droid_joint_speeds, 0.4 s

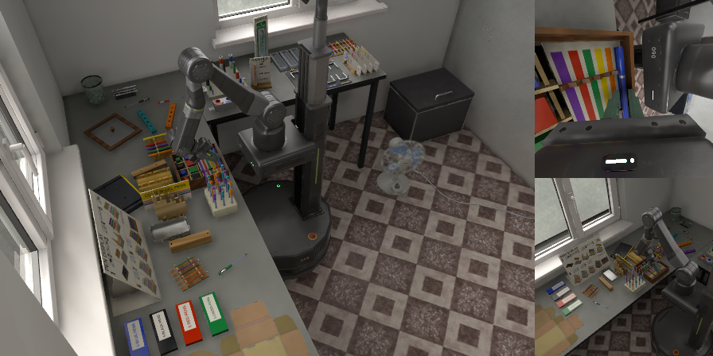R joints -5 49 105 6 68 94, 314 -20 59, -68 4 -74, -73 5 68, 15. Torso joints 415. Base. Camera 735 1463 1514, -28 -63 -72, -90 43 -2

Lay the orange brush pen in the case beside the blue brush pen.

[-0.04, -0.21, 0.02, -0.26, 0.00, -0.17, 0.86, 0.000, 0.000, 0.000, 0.000]
